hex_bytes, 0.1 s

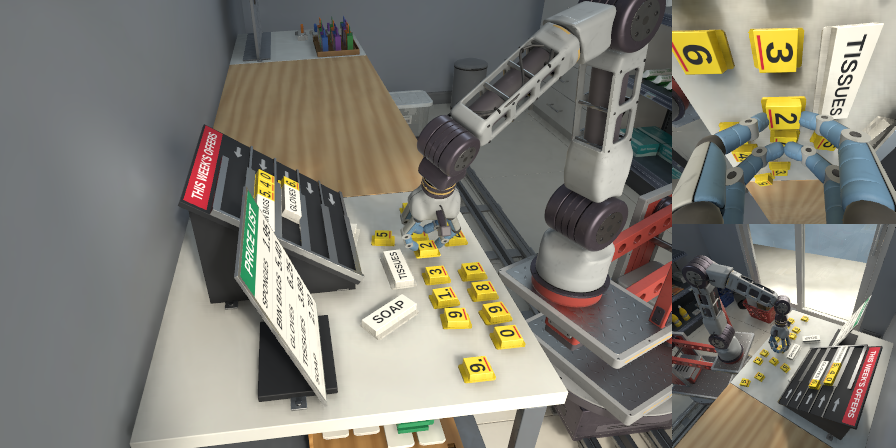R 157 582 832, -5 94 33, -99 -1 -11, 31, tips 18 -23 146, 18 24 146, -18 7 142, -18 -8 142. Base. Camera 629, -2 55 84, 100 4 0

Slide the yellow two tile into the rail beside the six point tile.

75F8A578D7B180781BDED800800800800800800800800800800800800800800800
